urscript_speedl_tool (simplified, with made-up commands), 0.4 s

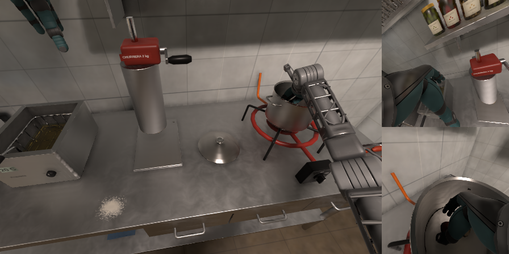R 443 465 644, -29 92 26, 89 15 43, 53, tips 15 13 125, 24 81 126, 7 81 125, -10 40 66. L -249 90 339, 6 99 10, 56 5 -83, 96, tips 15 12 123, 21 -106 124, 4 -106 125, -13 -107 122. Base. Camera 657, 0 70 71, 100 0 0

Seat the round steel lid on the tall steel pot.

right: speedl(in_tool([0.044, -0.018, -0.108, -0.06, 0.14, -0.02]), a=5)
right: rq_move(91)
right: set_thumb([0.000, -0.010, 0.000])
right: set_index([0.000, 0.012, 0.000])
right: set_middle([0.000, 0.011, 0.002])
right: set_ring([0.000, 0.000, 0.000])
left: speedl(in_tool([0.000, 0.000, 0.000, 0.00, 0.00, 0.00]), a=5)
left: rq_move(0)
left: set_thumb([0.000, 0.000, 0.000])
left: set_index([0.000, 0.000, 0.000])
left: set_middle([0.000, 0.000, 0.000])
left: set_ring([0.000, 0.000, 0.000])
set_base([0.000, 0.000, 0.000])
